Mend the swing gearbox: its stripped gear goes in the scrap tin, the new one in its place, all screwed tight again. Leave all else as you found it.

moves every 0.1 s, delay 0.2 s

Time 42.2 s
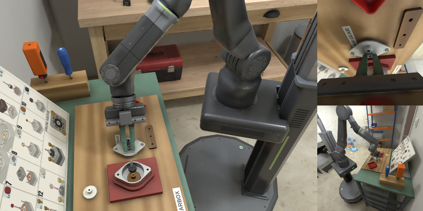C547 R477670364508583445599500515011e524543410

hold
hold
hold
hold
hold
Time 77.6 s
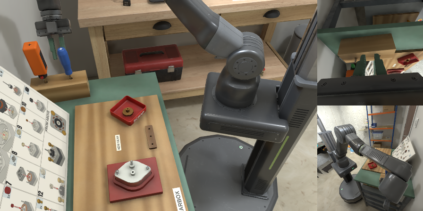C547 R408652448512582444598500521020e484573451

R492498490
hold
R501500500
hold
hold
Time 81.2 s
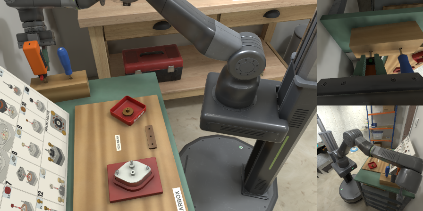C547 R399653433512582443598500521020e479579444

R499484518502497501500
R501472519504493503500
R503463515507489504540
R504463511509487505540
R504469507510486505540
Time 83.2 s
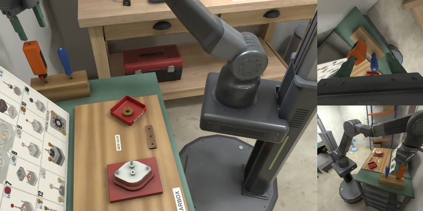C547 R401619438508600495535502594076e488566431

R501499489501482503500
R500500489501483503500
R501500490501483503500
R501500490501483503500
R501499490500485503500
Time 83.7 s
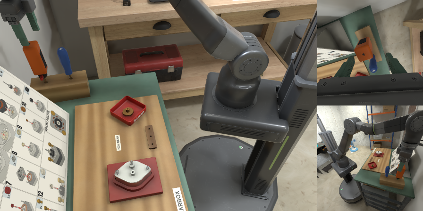C547 R400619432504600499502501600076e491564427

R501500492500488502500
R501499495500491501500
R501499498
hold
hold
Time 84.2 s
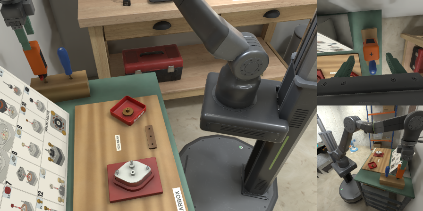C547 R400619428500600500478500598076e493562424

R501508500500500501500
R500518500
R500525501
R500529501
R501528501
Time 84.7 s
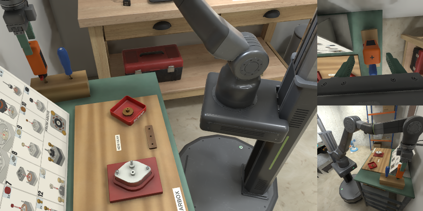C547 R400625428500600500478500598076e493562424

R501525500
R501520500
R501514501
R502507501
hold
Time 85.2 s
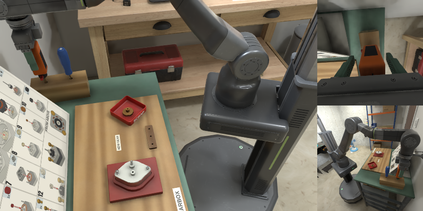C547 R400639428500600500478500598076e492563424

hold
R501499500500500500460
R501499500500500500460
R501499501500500500460
hold
R501499501500500500460
R501499500500500500460
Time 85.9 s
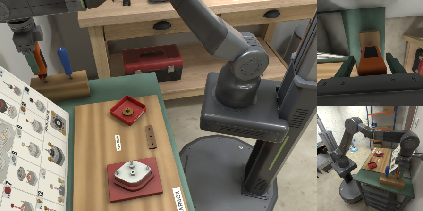C547 R400640428500600500478500598072e491564424

R501499500500500500490
R501499500500500500490
R501499501500500500490
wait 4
R501488500
R501476500
R502463500
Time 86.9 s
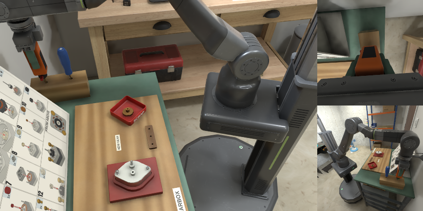C547 R400640428500600500478500598042e491564424

R503458499
R509458492
R517464482
R525477472
R531491464
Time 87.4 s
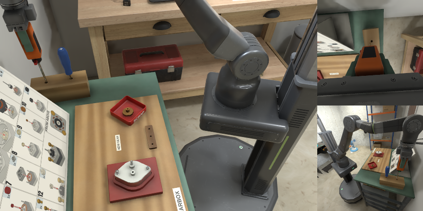C547 R402620425500600500478500598042e494561423

R533497461
R533497460
R533497461
R534497461
R534496461
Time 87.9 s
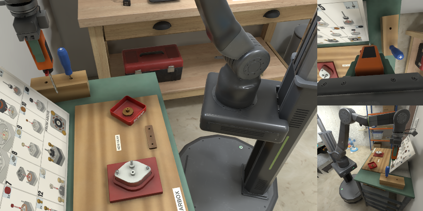C547 R419616404500600500478500598042e509549417

R533496461
R533497461
R533497461
R533497461
R534497461
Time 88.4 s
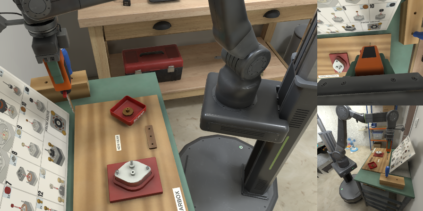C547 R437616382500600500478500598042e523543411

R534496462
R533497462
R533497461
R533498461
R532502463
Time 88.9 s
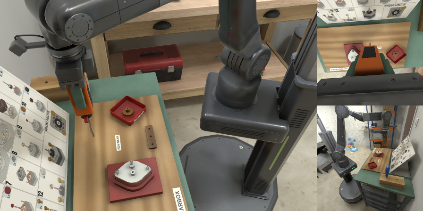C547 R456615360500600500478500598042e534539406

R529507466
R522510474
R515510484
R507506494
hold
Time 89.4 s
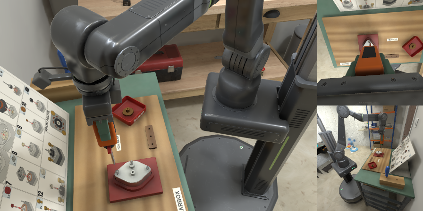C547 R471619342500600500478500598042e540539400

hold
hold
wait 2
R499503503
R498507504
R498507504
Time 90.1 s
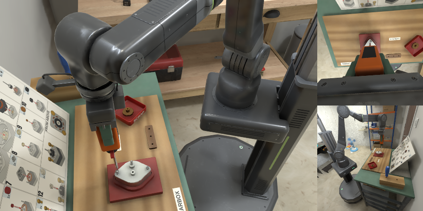C547 R471620341500600500478500598042e540540399

R499505503
R501503501
R501501499
R502499498500500501500
R502498498
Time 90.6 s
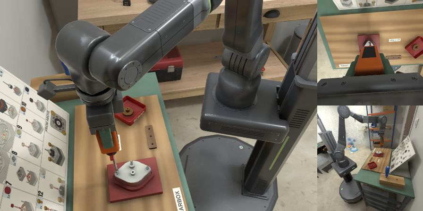C547 R471624342500600500478500598042e539540399

R502498498
R502498498
hold
hold
hold
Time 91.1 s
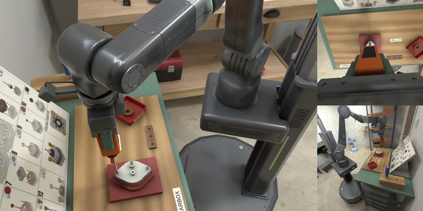C547 R471624340499600500478500598042e540540398

hold
hold
R500498502
hold
hold
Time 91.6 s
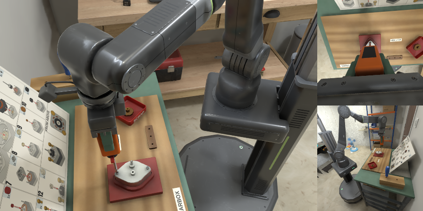C547 R471624340499600500478500598042e540540398

hold
R501500501
R501503501
R501505501
R501507501
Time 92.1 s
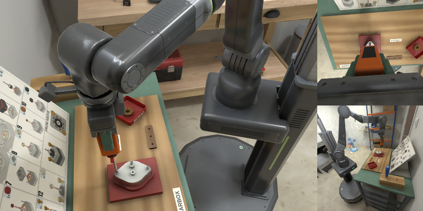C547 R471624341499600500478500598042e540540398

R501508501
R501509500
hold
hold
R498510501
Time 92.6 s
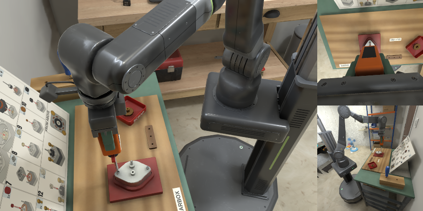C547 R472625341500600501478499598042e539540398

hold
hold
hold
hold
hold
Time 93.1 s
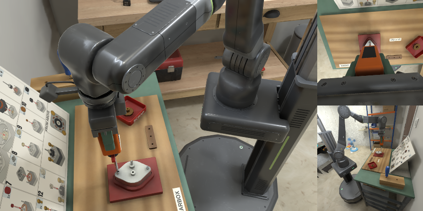C547 R472625341500600501478500598042e539540398

hold
hold
hold
R498509502
hold
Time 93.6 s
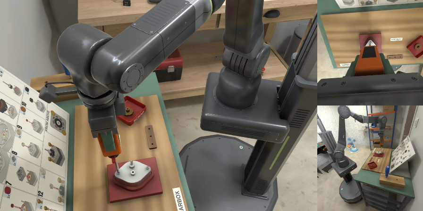C547 R471625340500600499478501598042e539540398

R501509500
hold
R499508498
R499509499
hold
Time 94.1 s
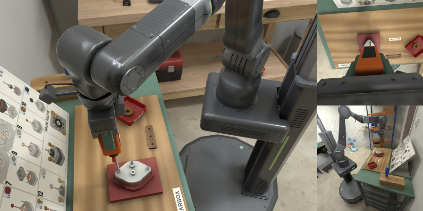C547 R472625341501600502478499598042e539541397

hold
hold
hold
hold
hold
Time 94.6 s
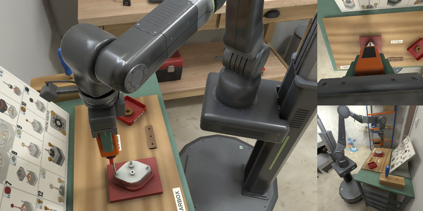C547 R471625341497600499478500598042e540540398

hold
hold
hold
hold
R498509500
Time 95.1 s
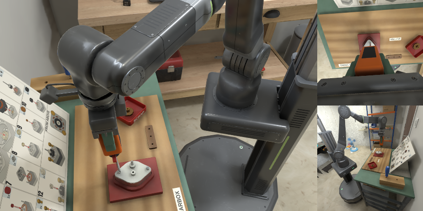C547 R472625341501600502478498598042e539541397

hold
hold
R502509505
hold
R503511502
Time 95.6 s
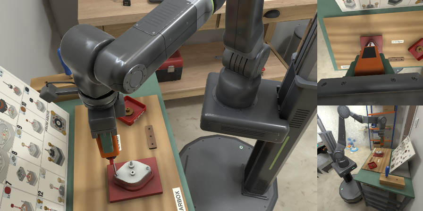C547 R470625340497600498478501598042e540540398

hold
R500509498
hold
hold
R500509505
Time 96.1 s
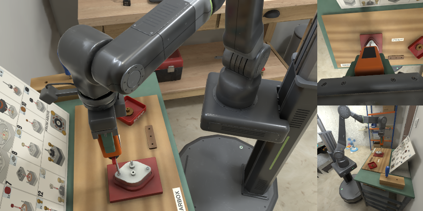C547 R471625340500600498478502598042e539540398

hold
hold
R503510500
hold
hold
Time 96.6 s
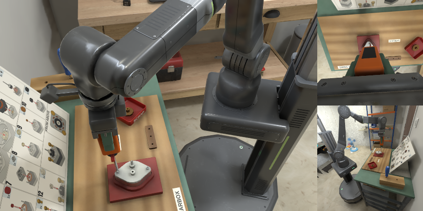C547 R471626341498600503478497598042e539540397

hold
hold
hold
hold
hold
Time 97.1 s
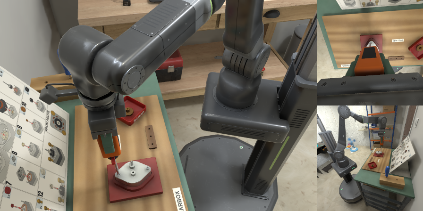C547 R471626340499600497478502598042e539540398

R504509503
hold
hold
R500509499
hold
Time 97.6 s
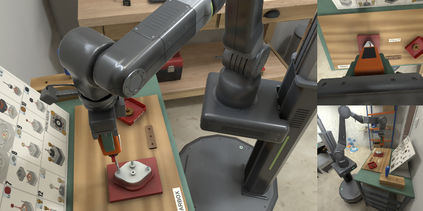C547 R471626341499600502478498598042e539541397

hold
hold
hold
hold
hold
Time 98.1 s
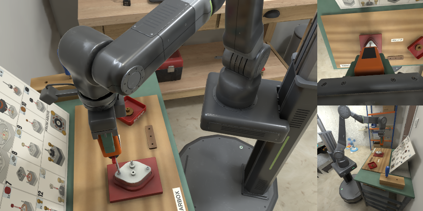C547 R471626340500600498478502598042e539540398

hold
R504510503
hold
hold
hold
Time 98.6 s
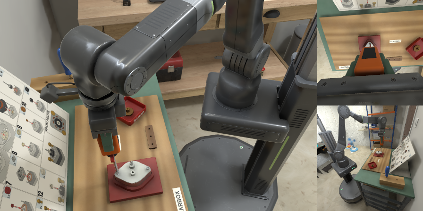C547 R471626341498600501478499598042e540540398

R502510503
hold
R502510500
hold
hold
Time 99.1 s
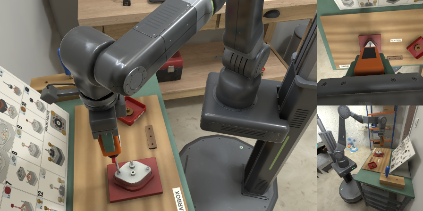C547 R471626340499600499478500598042e539540398

hold
hold
hold
hold
hold
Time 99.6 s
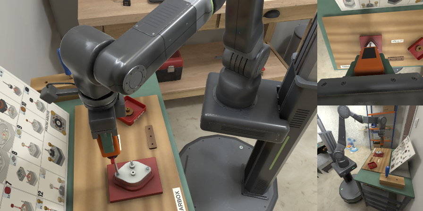C547 R471626340497600498478501598042e540540398

hold
hold
R501509503
hold
hold
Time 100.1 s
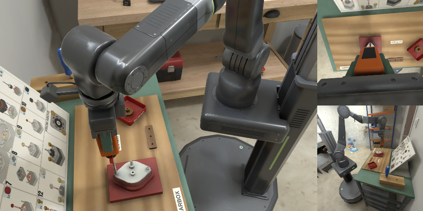C547 R470626341497600500478499598042e540540398

hold
hold
hold
hold
hold
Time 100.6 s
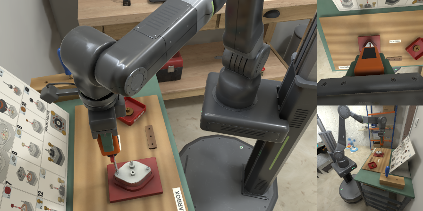C547 R471626341498600501478499598042e540540398

hold
hold
R502510500
hold
hold
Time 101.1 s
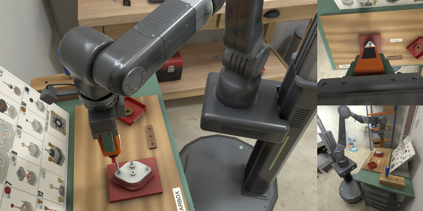C547 R471626340499600499478500598042e539540397

hold
hold
hold
hold
R504510502
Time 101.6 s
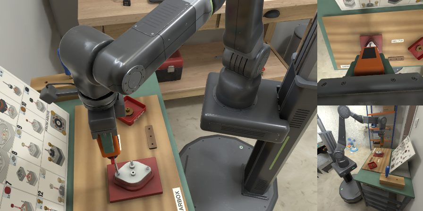C547 R471626340498600498478502598042e539540398

hold
hold
hold
hold
hold
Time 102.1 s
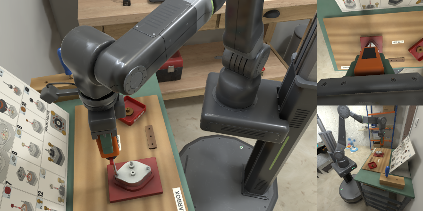C547 R470626340497600498478501598042e540540398

hold
hold
hold
hold
hold
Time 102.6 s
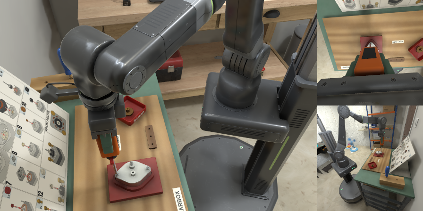C547 R470626340496600498478501598042e540540398

hold
hold
hold
hold
hold
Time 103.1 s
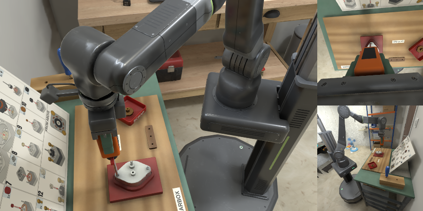C547 R471626340498600497478502598042e540540398

hold
hold
hold
hold
hold
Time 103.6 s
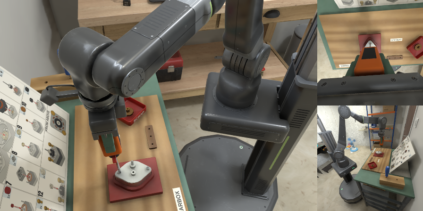C547 R472626340500600500478500598042e539541397

hold
hold
hold
hold
hold
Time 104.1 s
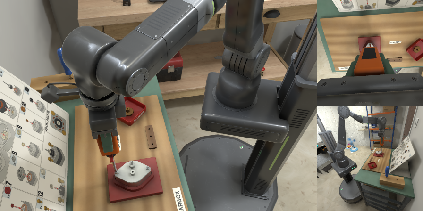C547 R470626341496600501478498598042e540540398

hold
hold
hold
hold
hold
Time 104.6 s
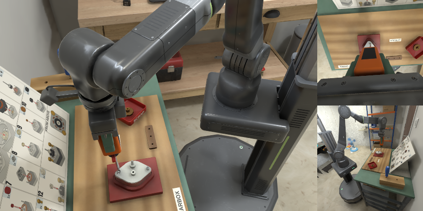C547 R471626341500600502478498598042e539541397

hold
hold
hold
hold
hold
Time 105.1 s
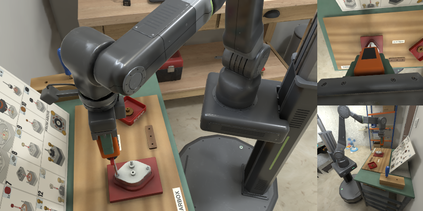C547 R470626340497600497478502598042e540540398

hold
hold
hold
hold
hold
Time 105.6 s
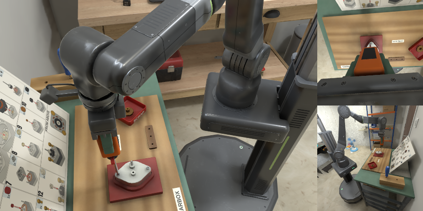C547 R470626340497600498478502598042e539540398

hold
hold
hold
hold
hold
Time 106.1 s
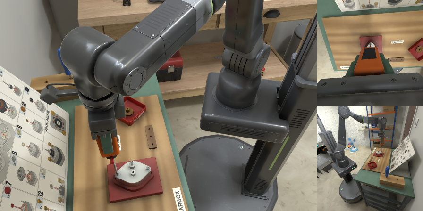C547 R470626340497600499478500598042e540540398

hold
hold
hold
hold
hold
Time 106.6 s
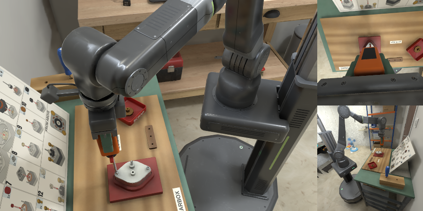C547 R471626341497600501478499598042e540540398

hold
hold
hold
hold
hold
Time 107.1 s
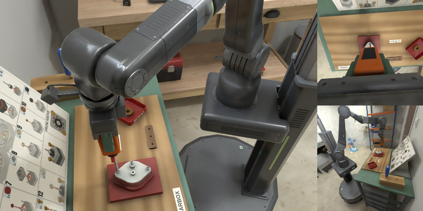C547 R471626341499600501478499598042e539540398

hold
hold
hold
hold
hold
